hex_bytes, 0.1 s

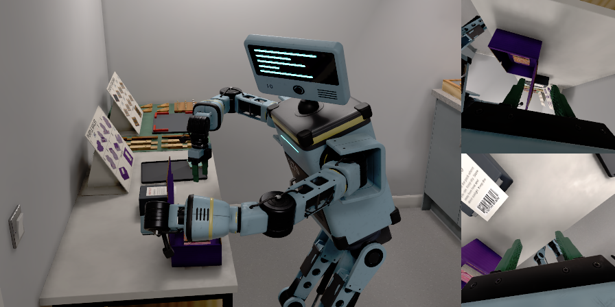R -123 848 1916, 0 100 -1, 40 1 92, 68. L -199 785 1374, -4 63 77, -100 2 -7, 52. Base. Camera 969, 0 37 93, 100 1 0

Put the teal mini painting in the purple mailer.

8DA9377FE7F98098E3621800800800800800800874800800800
